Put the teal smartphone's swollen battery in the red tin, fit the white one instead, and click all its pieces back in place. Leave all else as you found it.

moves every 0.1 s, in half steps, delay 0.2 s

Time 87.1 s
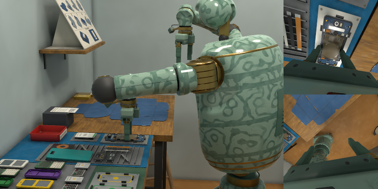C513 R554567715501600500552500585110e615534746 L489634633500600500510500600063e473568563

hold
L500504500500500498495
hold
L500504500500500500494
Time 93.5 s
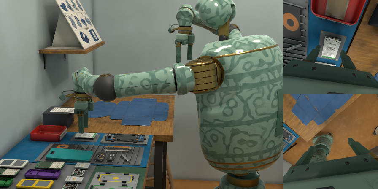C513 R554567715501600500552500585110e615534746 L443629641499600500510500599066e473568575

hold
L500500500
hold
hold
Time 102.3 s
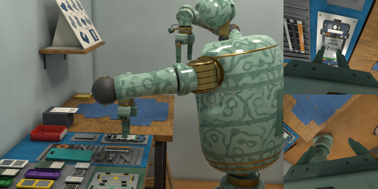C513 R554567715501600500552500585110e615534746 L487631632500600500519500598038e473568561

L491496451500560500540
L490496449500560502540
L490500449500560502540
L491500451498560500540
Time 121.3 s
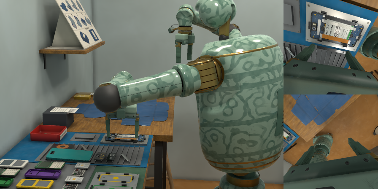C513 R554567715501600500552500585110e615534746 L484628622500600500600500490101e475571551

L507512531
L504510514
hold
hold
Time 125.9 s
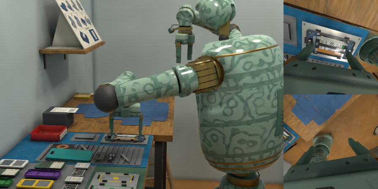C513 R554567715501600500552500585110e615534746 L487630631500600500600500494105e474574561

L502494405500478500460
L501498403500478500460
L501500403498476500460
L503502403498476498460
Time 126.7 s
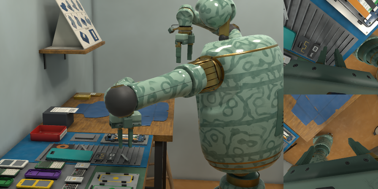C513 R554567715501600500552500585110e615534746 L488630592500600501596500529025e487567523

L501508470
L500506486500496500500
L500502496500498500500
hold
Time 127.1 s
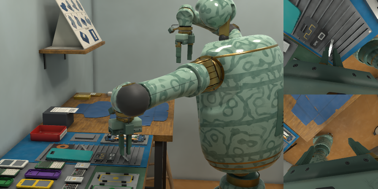C513 R554567715501600500552500585110e615534746 L488632582500600500592500538013e496563512

hold
L502508500
L502516500
L500514500
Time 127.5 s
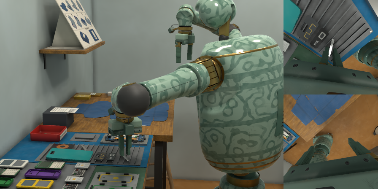C513 R554567715501600500552500585110e615534746 L488632582500600500592500539013e496563512

L500510500
hold
L502504500500500500487
hold
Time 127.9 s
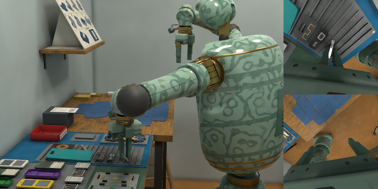C513 R554567715501600500552500585110e615534746 L488634582500600500592500539013e496564512

hold
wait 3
L500494500
L500486502500502500500
L504480518500510500500
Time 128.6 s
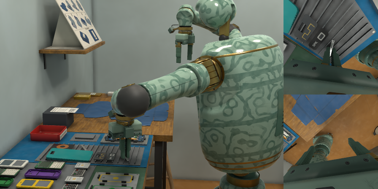C513 R554567715501600500552500585110e615534746 L488634582500600500592500539007e496564512

L510480537500520500500
L515482565500526500500
L520484588500528500500
L521488600500528500500
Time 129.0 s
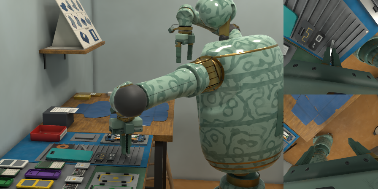C513 R554567715501600500552500585110e615534746 L489631586500600500595500532007e493565515

L521490602500528500500
L523494602502528500500
L525498602502528500500
L523502596500526500500
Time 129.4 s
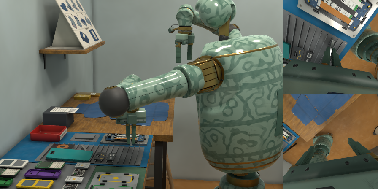C513 R554567715501600500552500585110e615534746 L493628606500600499599500511007e480570536

L519504584500520500500
L515508563502512500500
L510512539502506500500
L504510518
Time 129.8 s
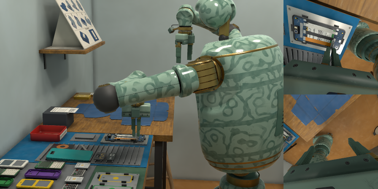C513 R554567715501600500552500585110e615534746 L498629627500600499600500493007e474573559

hold
L500502500
hold
hold
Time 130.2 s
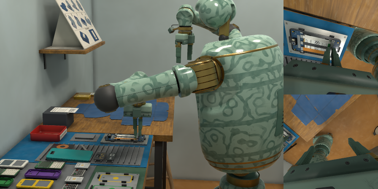C513 R554567715501600500552500585110e615534746 L499631632500600500600500490007e474575565

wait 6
L502502498
L502504498
L502506498
L500506498
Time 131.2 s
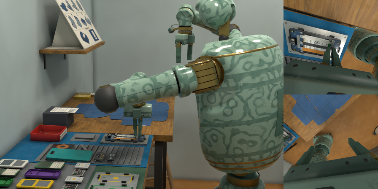C513 R554567715501600500552500585110e615534746 L499631632500600500600500490007e474575564

L500506500
L500504500500500500510
L500504500500500500504
L500502500
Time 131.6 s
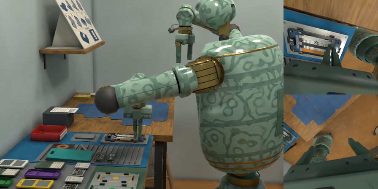C513 R554567715501600500552500585110e615534746 L499632632500600500600500490007e475576564

L502494500
L502488500
hold
hold
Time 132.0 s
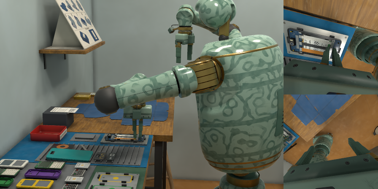C513 R554567715501600500552500585110e615534746 L499632632500600500600500490011e475576564

hold
L502498500500500500489
hold
hold
L500500500
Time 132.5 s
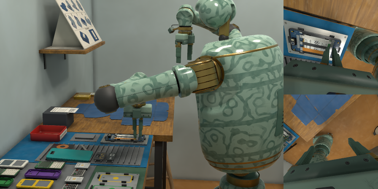C513 R554567715501600500552500585110e615534746 L499631632500600500600500490002e474575564

L500502500
L500508500
L500514500
L502518500
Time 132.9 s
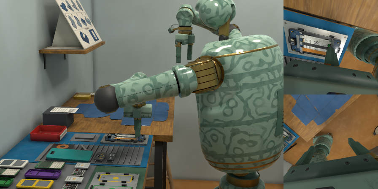C513 R554567715501600500552500585110e615534746 L499632632500600500600500490000e474576564

L500522498
hold
hold
hold
hold
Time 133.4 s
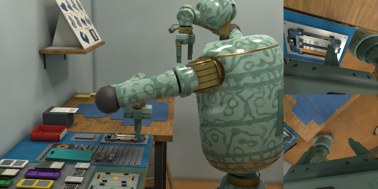C513 R554567715501600500552500585110e615534746 L499632632500600500599500490000e475576564

L500506498
L498492498500498500500
L485484490500492500500
L466482480500484500500
L438486469500478500500
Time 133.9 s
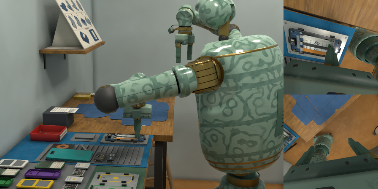C513 R553567716501600500552500585110e615534746 L498632632500600500600500491000e474576564

L417490459500476500514
L406494452502476500500
L404498450500478500500
L402500450500478502500
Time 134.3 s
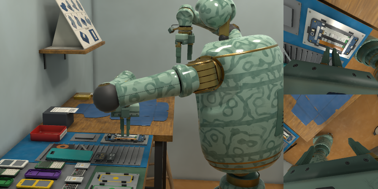C513 R554567715501600500552500585110e615534746 L484629625500600500600500507014e475572555

L404502452500476502500
L406504452500476500500
L408506454500478500500
L425510462500480502500
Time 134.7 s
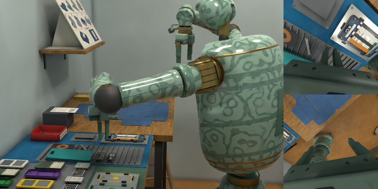C513 R554567715501600500552500585110e615534746 L463629614500600500597500524014e477571544

L447510472498482502500
L472508485498488502500
L489506495
hold
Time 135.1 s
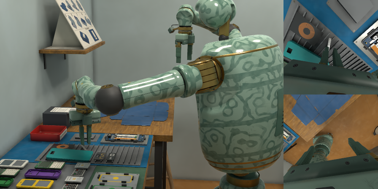C513 R554567715501600500552500585110e615534746 L448631607500600500592500538014e478571541

hold
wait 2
L498506500500498500500
L498514498500496500500
L498514498500496500500
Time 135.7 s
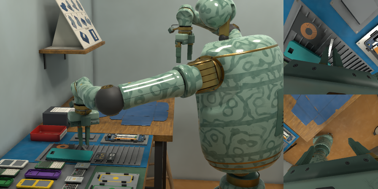C513 R554567715501600500552500585110e615534746 L448632607500600500592501539014e478571541

L500510498
hold
hold
L500502500502500500486
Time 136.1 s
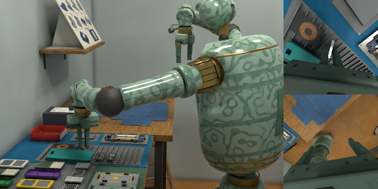C513 R554567715501600500552500585110e615534746 L447635607500600500591500541014e478572542

hold
L500502498500500500500
hold
hold
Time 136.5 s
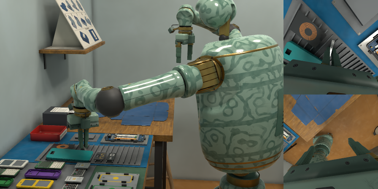C513 R554567715501600500552500585110e615534746 L447635607500600500591500541007e478572542

hold
L502494500
L502486502500502500500
L511478511500514500500
L527476525500526500500
L547478547500534500500
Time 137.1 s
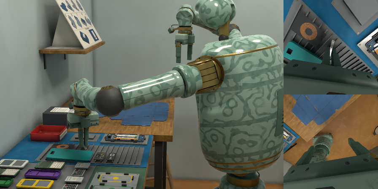C513 R554567715501600500552500585110e615534746 L447633607500600500592500539007e478572541

L563482563500536500500
L574488572500538500500
L577494574500538500500
L570500569500534498500
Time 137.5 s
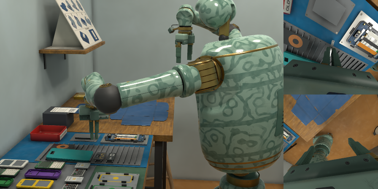C513 R554567715501600500552500585110e615534746 L458629618499600500599500515007e476571546

L563504561500528498500
L547510545500516500500
L531512529500506500500
L516510514502502500500
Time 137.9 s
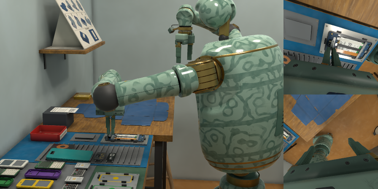C513 R554567715501600500552500585110e615534746 L473629632500600500600500492007e474573559

hold
hold
L500500498
hold
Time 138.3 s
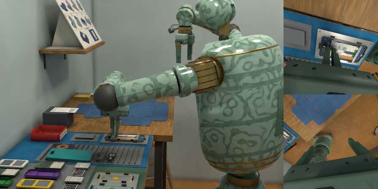C513 R554567715501600500552500585110e615534746 L475631635500600500600500490007e474574562

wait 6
L500502500
L500506498
L502506498
L502506500
L500504500
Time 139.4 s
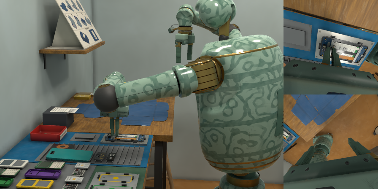C513 R554567715501600500552500585110e615534746 L475632635500600500600500490007e474575562

L500504500500500500510
L500504500500500500504
hold
L498496500
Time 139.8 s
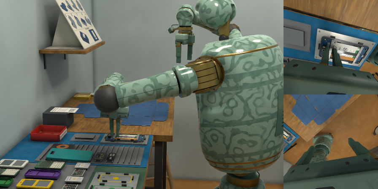C513 R554567715501600500552500585110e615534746 L476633634500600500600500490016e474575562

L500488500
hold
hold
hold
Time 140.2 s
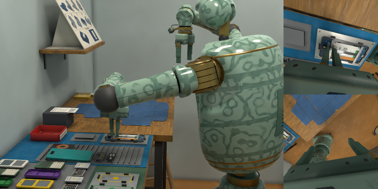C513 R554567715501600500552500585110e615534746 L475632635500600500600500490011e474575562

L500498500500500500489
hold
hold
hold
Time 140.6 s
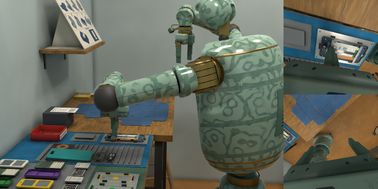C513 R554567715501600500552500585110e615534746 L475631635500600500600500490000e474574562

L502500498
L502506498
L500512500
L500516500
L500522500
L500522500
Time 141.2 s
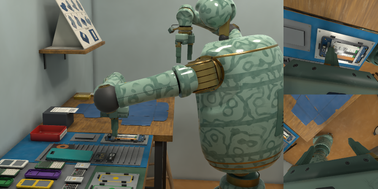C513 R554567715501600500552500585110e615534746 L475632634500600500600500490000e474575562

hold
hold
hold
L500506500
L500492500500498498500
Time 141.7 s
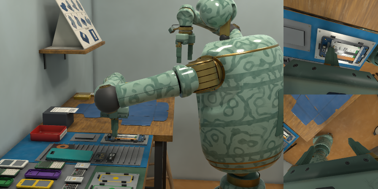C513 R554567715501600500552500585110e615534746 L475632634499600500600501490000e474575562

L489486495500488500500
L478482486502474502500
L461486476502458502500
L444490470502446502540
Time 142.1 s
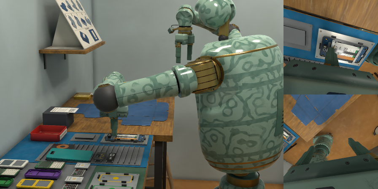C513 R553567716501600500552500585110e615534746 L475632635500600500600500492000e474574562

L436496467502440502540
L436496465502440502540
L436496463502440502535
L436498463502442504500
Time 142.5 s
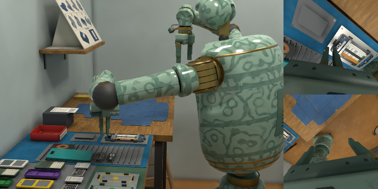C513 R554567715501600500552500585110e615534746 L463629628499600501595501531028e474571556

L434500465502442504500
L436500465504440504500
L436502463504440504500
L436504463502442502500
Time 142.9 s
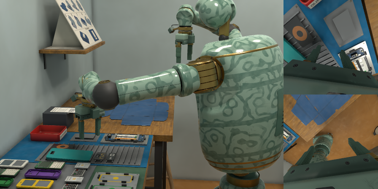C513 R554567715501600500552500585110e615534746 L449629621496600502573502569063e475569552

L436504465502442502500
L440506466502444502500
L453508471502454504500
L466508480500468502500
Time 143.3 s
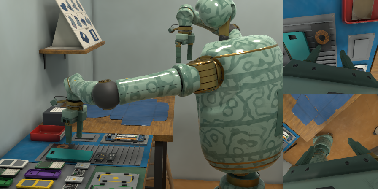C513 R554567715501600500552500585110e615534746 L437630614494600502541501591063e475568550

L481506488500484502500
L494504497500494502500
hold
hold
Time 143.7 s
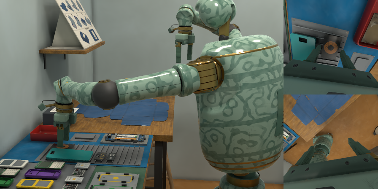C513 R554567715501600500552500585110e615534746 L427632608493600501511500599063e475569551

hold
hold
L500506500
L500514500
L500516500
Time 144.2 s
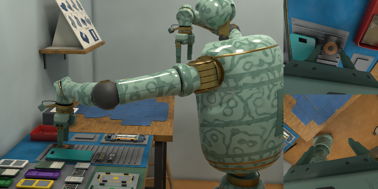C513 R554567715501600500552500585110e615534746 L427632608492600501510500600063e475569551

L500512500
hold
hold
hold
